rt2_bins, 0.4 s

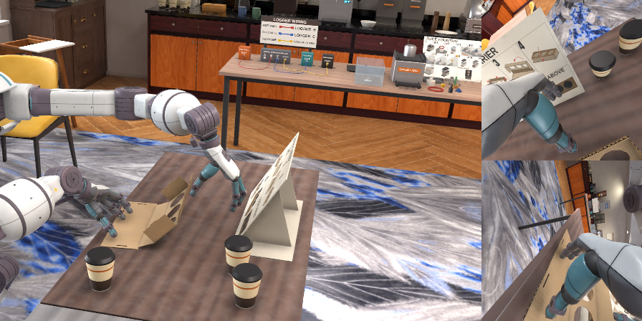R 665 43 30, 64 13 -76, -21 98 -1, 116, tips 21 -13 152, 33 116 157, 6 130 154. L 955 108 136, -28 -6 -96, -94 -20 28, 109, tips 22 6 153, 29 -122 155, 6 -123 154. Base. Camera 1419 -1410 921, -23 90 -38, 96 27 6

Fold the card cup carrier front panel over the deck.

0 125 126 123 128 128 128 6 128 128 128 125 129 128 128 128 128 110 123 105 126 138 128 21 128 128 128 128 128 128 128 128 128 128 128 128
